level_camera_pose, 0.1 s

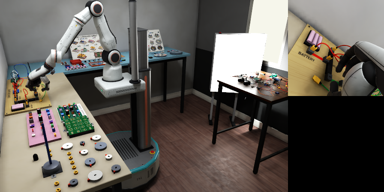R -736 586 1504, -12 97 21, -97 -8 -22, 15, tips 25 41 155, 25 93 156, 9 62 105, -14 57 93, -30 56 85. Base. Camera 1516, -1 39 92, 100 2 0
R316647626488597521403492478015t500500500i500500500m500500500r500500500l500500500 B500500500

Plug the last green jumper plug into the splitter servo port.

R317650624493599510402495483015r500500499
